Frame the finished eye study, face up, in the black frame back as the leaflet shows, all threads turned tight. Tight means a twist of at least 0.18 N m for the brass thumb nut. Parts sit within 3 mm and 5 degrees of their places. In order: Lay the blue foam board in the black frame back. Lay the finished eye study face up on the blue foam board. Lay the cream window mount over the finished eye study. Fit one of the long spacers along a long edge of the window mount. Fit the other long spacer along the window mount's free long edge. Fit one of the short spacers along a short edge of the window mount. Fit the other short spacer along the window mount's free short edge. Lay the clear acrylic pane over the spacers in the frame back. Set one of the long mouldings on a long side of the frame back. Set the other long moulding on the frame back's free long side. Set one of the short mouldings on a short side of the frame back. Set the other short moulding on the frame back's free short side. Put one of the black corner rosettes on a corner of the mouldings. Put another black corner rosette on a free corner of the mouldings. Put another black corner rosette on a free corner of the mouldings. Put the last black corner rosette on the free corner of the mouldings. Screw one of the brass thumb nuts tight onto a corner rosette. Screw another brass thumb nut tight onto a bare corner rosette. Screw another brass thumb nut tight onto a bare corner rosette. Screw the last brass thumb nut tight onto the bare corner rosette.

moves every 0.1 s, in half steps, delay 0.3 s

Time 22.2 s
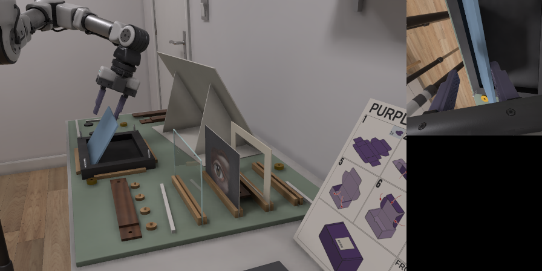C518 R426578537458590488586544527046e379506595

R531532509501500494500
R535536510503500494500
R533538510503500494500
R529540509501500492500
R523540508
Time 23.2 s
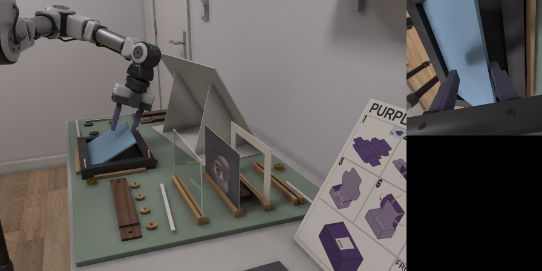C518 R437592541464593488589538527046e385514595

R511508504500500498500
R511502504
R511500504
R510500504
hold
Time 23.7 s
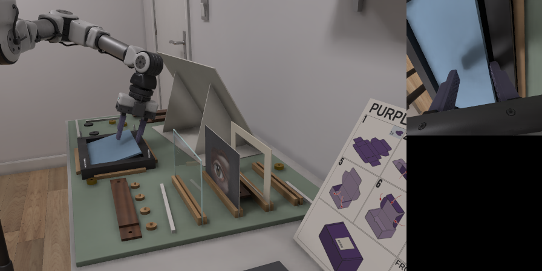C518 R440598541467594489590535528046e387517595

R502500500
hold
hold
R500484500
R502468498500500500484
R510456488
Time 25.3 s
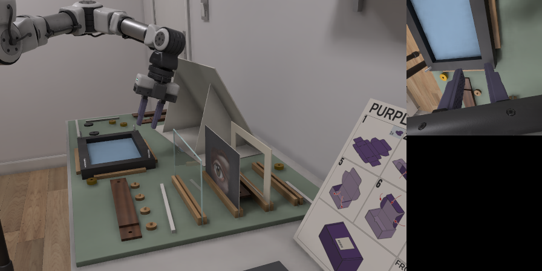C518 R458581521467594490590534528030e413511587

R565470414505500485500
R565470416505500483500
R565470416505500481500
R567472416505500481500
R567472414505500481500
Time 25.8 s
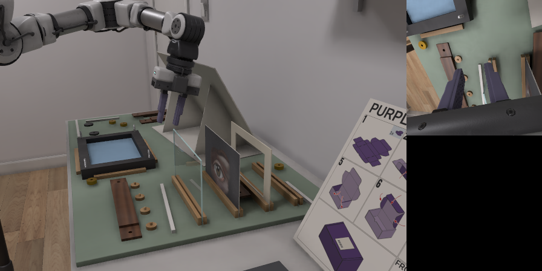C518 R475573499475596492592526529030e433507572

R563472417505500481500
R557474425505500483500
R544480445502498486500
R528488464502500490500
R513494486
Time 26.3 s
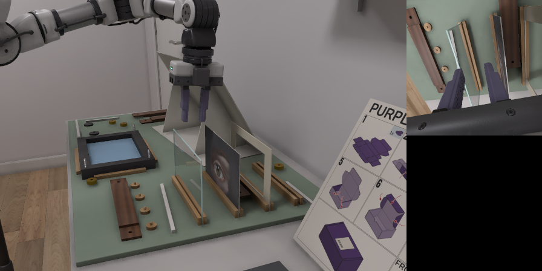C518 R492566477491600498595510529030e448501553

R503498494
hold
hold
R510510504
R521522508
R531538511500498502500
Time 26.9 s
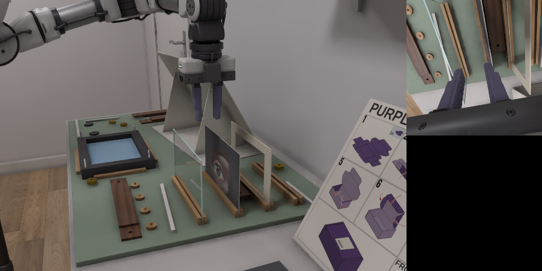C518 R499563469498600500596502530030e452498544

R534546514
R525548510
R511542504
R502538500
R500530500
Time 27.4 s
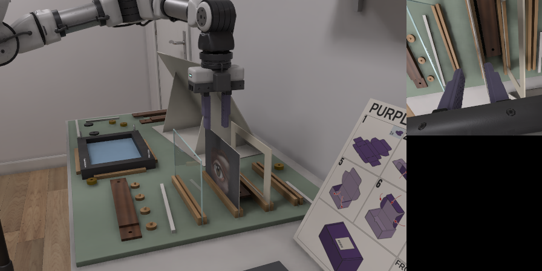C518 R504569471497600499595503530030e453503543

R500518500
hold
hold
R500500500500500500470
hold
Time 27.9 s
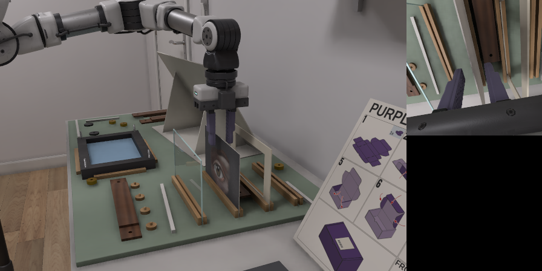C518 R506578471497600499595503530030e454507543

hold
hold
hold
hold
hold
hold
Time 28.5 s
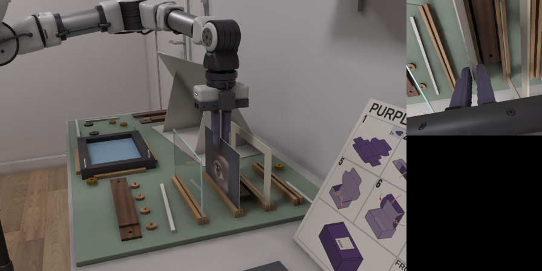C518 R506578471497600499595503530002e454507543

R500486500
R500468500
R497448504500500500500
R492436509
R484428524499502504500
R476426536499504508500
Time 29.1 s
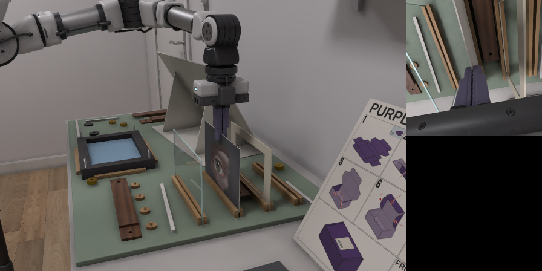C518 R506574471497600499595503530000e454506543

R465422551498506510500
R457420560500506510500
R452420565500506512500
R452424567500506512500
R448438568498508514500
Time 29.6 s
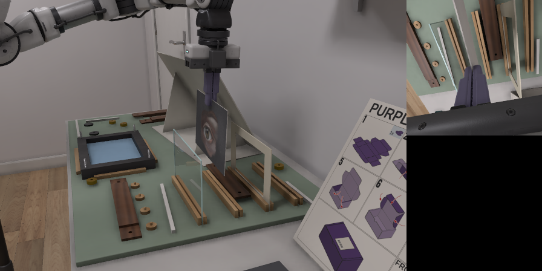C518 R500555480492600498596508527000e449497549

R442456567498508514500
R434478566498506514500
R428496563500506512500
R424518564500506512500
R418534563498508514500
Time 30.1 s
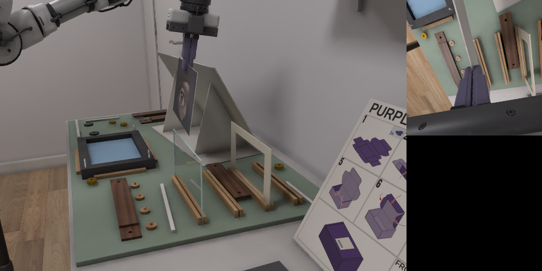C518 R486539497482598498596518521000e437490562

R416544563498506514500
R414546562498506514500
R414548562498506514500e425514550
R414548562498506514500e418498543
R414548562498506512500e416504540
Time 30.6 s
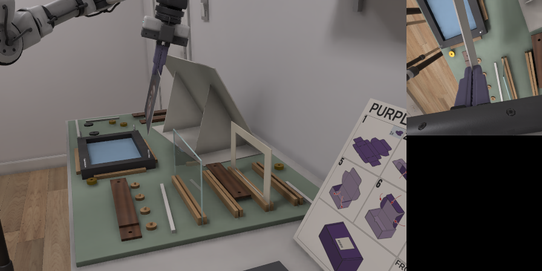C518 R466546513471596498595529515000e422494577

R416546563498506512500e416520540
R419544561496506511500e419524533
R425542556496506511500e422492519
R444532541499504508500e442480508
R463520526499502506500e465490504
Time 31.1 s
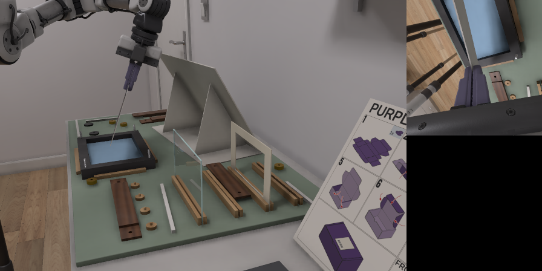C518 R444558529461592497592539509000e401498589

R484508513499502504500
hold
R500500500
hold
R500502500
